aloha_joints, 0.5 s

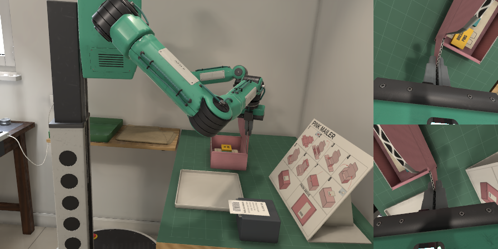R joints 46 26 -60 95 53 -84 -7, 594 -77 185, 12 21 -97, 89 -46 1, 2. L joints 39 26 -34 82 52 -94 -57, 652 211 182, 3 -24 -97, -100 -8 -1, 2. Torso joints 795. Base. Camera 134 -1263 577, 16 94 -29, 99 -15 5
[0.674, 0.453, -0.602, 1.431, 0.912, -1.646, -0.989, 0.02, 0.800, 0.461, -1.043, 1.659, 0.919, -1.472, -0.131, 0.02, 0.795, 0.000, 0.000, 0.000]

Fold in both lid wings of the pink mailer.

[0.518, 0.423, -0.506, 1.641, 0.689, -1.627, -0.318, 0.00, 0.710, 0.384, -1.012, 1.753, 0.643, -1.592, 0.571, 0.00, 0.795, 0.000, 0.000, 0.000]
